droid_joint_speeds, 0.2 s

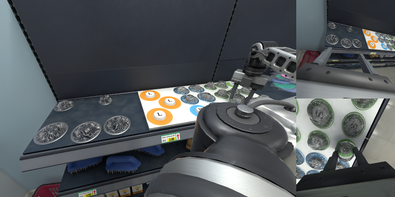R joints 86 137 -82 78 -88 95 -133, -17 -696 1071, 0 -1 -100, -97 26 -1, 50. L joints 96 44 -66 129 -93 59 38, 374 -5 1247, 38 -73 -57, -84 -53 12, 83. Torso joints 482. Base. Head -58 33. Camera 87 -75 1375, 45 -71 -54, -85 -53 0

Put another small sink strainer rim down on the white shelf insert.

[0.07, 0.01, -0.17, 0.03, -0.03, -0.13, 0.01, 0.62, 0.00, 0.00, 0.00, 0.00, 0.00, 0.00, 0.00, 0.24, 0.000, 0.000, 0.000, 0.00, 0.00, 0.00]
